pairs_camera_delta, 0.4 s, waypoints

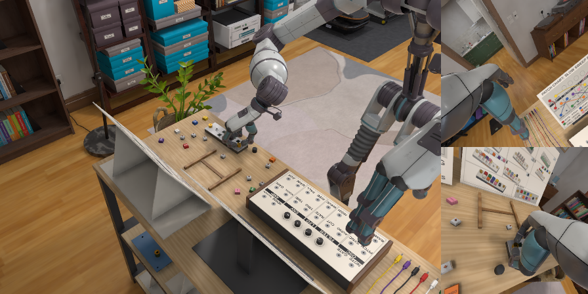R 69 -6 1391, 1 75 66, -99 8 -8, 4, tips 24 41 133, 27 75 136, 9 56 78. L 267 96 575, 1 75 66, 86 -35 38, 119, tips 22 14 152, 30 -130 154, 6 -130 154. Base. Camera 936, -1 -75 -66

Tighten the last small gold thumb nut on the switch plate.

R: position x=-2 y=+1 z=-2 rotation rx=-0.9 ry=-33.7 rz=-29.7 grip=+3 thumb thumb_x=+0 thumb_y=-2 thumb_z=+0 index index_x=+0 index_y=+2 index_z=+0 middle middle_x=+0 middle_y=+0 middle_z=+0 | L: position x=+0 y=-1 z=+0 | base forward=+0 left=+0 turn_left=+0.0
